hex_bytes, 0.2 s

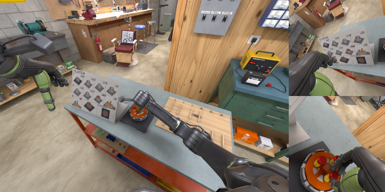R -23 543 464, -1 100 0, 7 1 100, 14, tips 15 33 124, 25 62 126, 6 61 124, -10 41 57, -21 40 52. L -277 231 264, 1 100 0, 22 0 -97, 96, tips 15 12 123, 21 -106 124, 4 -106 125, -13 -107 122, -28 -104 102. Base. Camera 657, 0 67 74, 100 0 0

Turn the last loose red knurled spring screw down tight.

80C7FB8018007FFCEAFFF8008008008008008008008008007F48087FC7FB80D7F67FA801801800800800000800800800800800800800800800800800800800800800800800800
